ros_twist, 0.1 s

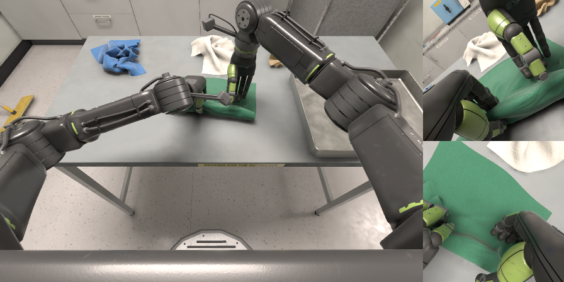R 525 -57 870, -67 16 -73, 73 -8 -68, 66, tips 15 6 125, 21 87 125, 4 87 125, -13 88 122, -28 90 109. L 521 31 851, 17 -9 -98, -97 14 -18, 13, tips 15 -26 125, 21 -53 126, 3 -54 126, -13 -53 121, -28 -49 109. Base. Head 0 58. Camera 91 0 1326, 53 0 -85, 0 -100 0

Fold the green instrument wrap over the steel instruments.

right_twist: {linear: {x: 0.036, y: -0.094, z: 0.047}, angular: {x: 0.18, y: -0.24, z: -0.26}}
right_gripper: {position: 0.066}
right_thumb: {thumb_x: 0.000, thumb_y: 0.000, thumb_z: 0.000}
right_index: {index_x: 0.000, index_y: 0.000, index_z: 0.000}
right_middle: {middle_x: 0.000, middle_y: 0.000, middle_z: 0.000}
right_ring: {ring_x: 0.000, ring_y: 0.000, ring_z: 0.000}
right_little: {little_x: 0.000, little_y: 0.000, little_z: 0.000}
left_twist: {linear: {x: 0.000, y: 0.000, z: 0.000}, angular: {x: 0.00, y: 0.00, z: 0.00}}
left_gripper: {position: 0.000}
left_thumb: {thumb_x: 0.000, thumb_y: 0.000, thumb_z: 0.000}
left_index: {index_x: 0.000, index_y: 0.000, index_z: 0.000}
left_middle: {middle_x: 0.000, middle_y: 0.000, middle_z: 0.000}
left_ring: {ring_x: 0.000, ring_y: 0.000, ring_z: 0.000}
left_little: {little_x: 0.000, little_y: 0.000, little_z: 0.000}
cmd_vel: {linear: {x: 0.000, y: 0.000}, angular: {z: 0.00}}
head: {pan: 0.00, tilt: 0.00}
